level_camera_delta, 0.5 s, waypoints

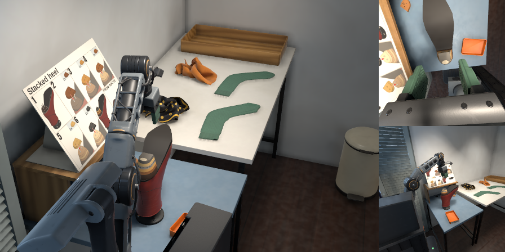R -126 753 1248, 8 96 26, 95 0 -31, 58. Base. Camera 1159, 1 53 84, 100 -1 0

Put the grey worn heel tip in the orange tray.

R500600500500500500500 B500500500
